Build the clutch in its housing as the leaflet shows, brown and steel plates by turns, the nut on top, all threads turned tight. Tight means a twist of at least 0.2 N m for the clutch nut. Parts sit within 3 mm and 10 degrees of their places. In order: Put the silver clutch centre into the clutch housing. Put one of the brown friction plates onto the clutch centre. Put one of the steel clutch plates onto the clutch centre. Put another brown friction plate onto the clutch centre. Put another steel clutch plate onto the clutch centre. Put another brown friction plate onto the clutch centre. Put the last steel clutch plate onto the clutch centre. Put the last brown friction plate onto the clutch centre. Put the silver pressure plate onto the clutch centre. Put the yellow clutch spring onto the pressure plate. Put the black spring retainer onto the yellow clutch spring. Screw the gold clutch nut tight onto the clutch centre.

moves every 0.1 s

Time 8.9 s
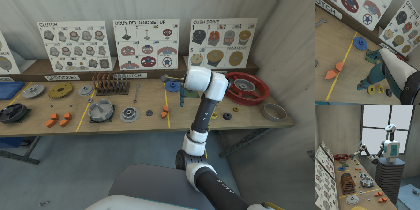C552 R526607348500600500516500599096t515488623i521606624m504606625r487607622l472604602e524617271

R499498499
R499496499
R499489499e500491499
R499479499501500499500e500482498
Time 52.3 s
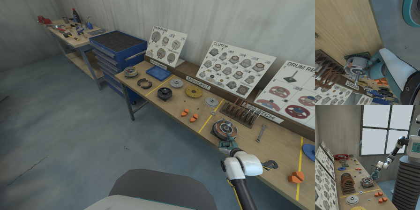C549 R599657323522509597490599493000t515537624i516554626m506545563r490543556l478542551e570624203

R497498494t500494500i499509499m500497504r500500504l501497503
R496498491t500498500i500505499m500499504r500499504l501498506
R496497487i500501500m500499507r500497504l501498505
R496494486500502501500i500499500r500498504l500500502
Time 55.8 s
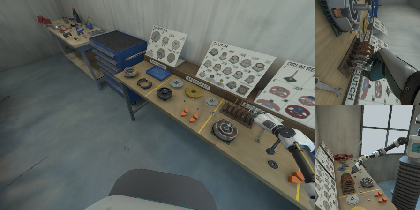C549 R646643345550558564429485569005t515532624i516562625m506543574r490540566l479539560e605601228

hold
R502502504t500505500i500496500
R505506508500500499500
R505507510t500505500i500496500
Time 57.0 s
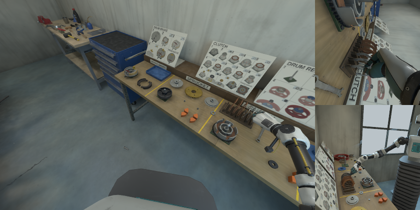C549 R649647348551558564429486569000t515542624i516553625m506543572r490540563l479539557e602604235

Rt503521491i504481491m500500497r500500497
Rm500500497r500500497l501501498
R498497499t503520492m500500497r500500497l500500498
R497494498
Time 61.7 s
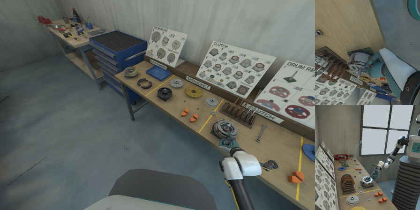C549 R599653325527502596491600501000t515542624i516553625m507545563r490542556l478542551e567625203

R499509501
R499507501
R499505501
hold
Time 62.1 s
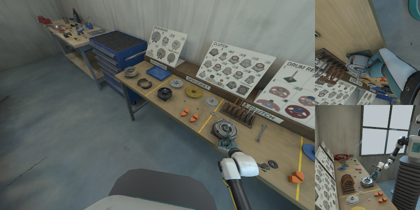C549 R599656325527502596491600501000t515542624i516553625m507545563r490542556l478542551e565626203

hold
hold
hold
Rt503518493i503484493r500501500
R499498500t501508497i501493497
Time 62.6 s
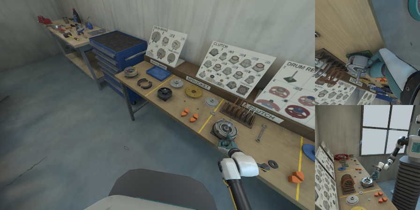C549 R599656325527502596491600501000t515542624i516553625m507545563r490542556l478542551e566626203

R499497499t500499500i500501500r500499500
R499496498t500497500i500503500r500499500
R498497497t500496500i499504500
R498498494t500492500i499507500m500499504r500500503l500499503
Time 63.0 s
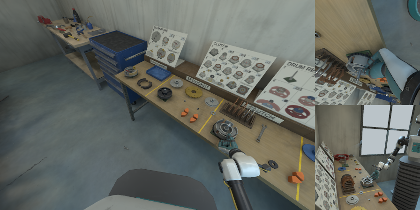C549 R599655324527502596491600500000t515539624i516556625m507545563r490542556l478542551e566625202

R497498490i499508500r500499503
R496498487500501500500t501496500i499508500m500499508r500499507l501498506
R495495486500502501500l501499503
R495490488500504504500i500499501m500501504r500500504l500500503
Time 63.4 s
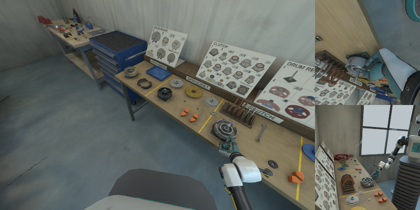C549 R597654319528502596490600501007t515532624i515565625m507543570r490540563l479539556e566623197

R497479495500509509500i500497501m500500502r500500502l500500502
R499468505499514515500i500496500m500500502r500500502l501499502
R503464518499517521500l501500502
R507467529499518524500m499500502r500500501
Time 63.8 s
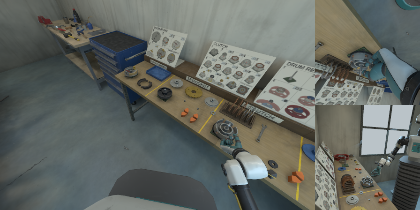C549 R598644320543510590471596503005t515532624i515561625m507543573r490540565l479539559e571623201

R510471537500518526500l500500501
R512473540500518526500m500500501
R513474540500518527500
R513474540500517527500
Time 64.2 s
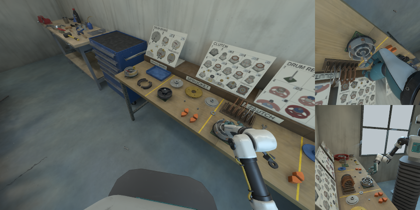C549 R604634334558529576440579515005t515532624i515561625m506543574r490540566l479539560e579623222

R513476539500517526500
R513479538500517527500
R513485535500517527500
R513489533500517527500
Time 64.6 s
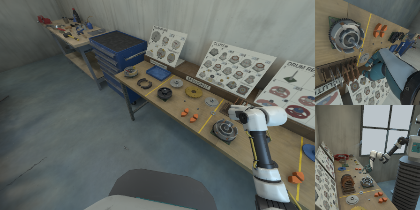C549 R610627349559552562421552532005t515532624i515561625m506543574r490540566l479539560e585618244

R513493531500516526500
R514494531500516527500
R515495530500517527500
R515496529501517526500
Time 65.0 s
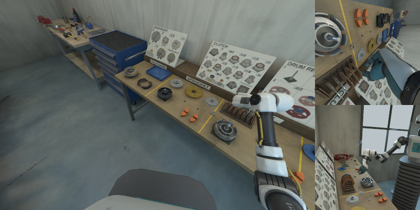C549 R616626361548573548417520552005t515532624i515561625m506543574r490540566l479539560e587611259

R514501528502517525500
R514506526502517524500
R513512522502514520500
R511515518502511514500
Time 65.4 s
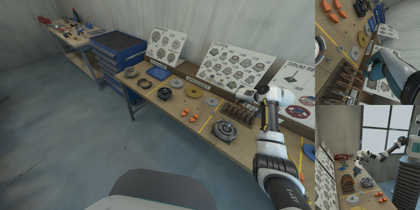C549 R621629372531586541429493570005t515532624i515561625m506543574r490540566l479539560e587604269

R507514511501506507500
R503509505
R500504500
R499500499
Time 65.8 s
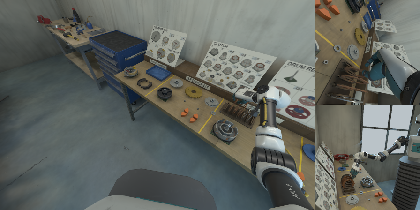C549 R623634375527588539433488574005t515532624i515561625m506543574r490540566l479539560e586602273

R499498499500500500500
hold
hold
R501505501501500500500t500505500i501495500
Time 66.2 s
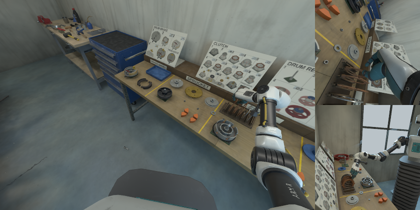C549 R623634375527588539433488574005t515532624i515561625m506543574r490540566l479539560e586601273

R504512502502500501500
R505514502t500505500i501495500
R505510501501500501500t499505500i500495500
R502505500t499505500i500495500
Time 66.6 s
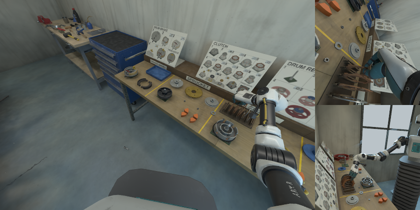C549 R626640376526588541434485573000t515538625i516555626m506543574r490540566l479539560e586600275

Rt500505500i501495500
Rt501504498i501495498
Rt502508496i502490496m500500497r500500498l500500498
Rt502514494i502488494r500500497l501500497
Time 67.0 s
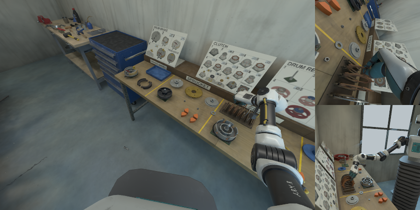C549 R626640376526588541434485573000t515538625i517551625m506543574r490540565l479539559e586599275

Ri502491495m500500497r500500497
Rm500500497r500500497l501501497
Rm500500497r500500497
Rt501511496i501488495m500500497r500500497l500500498
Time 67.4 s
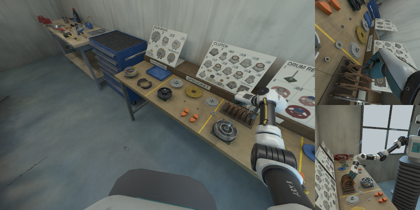C549 R626640376526588541434485573000t515541624i518554625m507543569r490540561l479540555e586599275

Rm500500497r500500497l500500498
R497494497
R494490495t502511496m500500497r500501497l500501498
R490483490501499499500
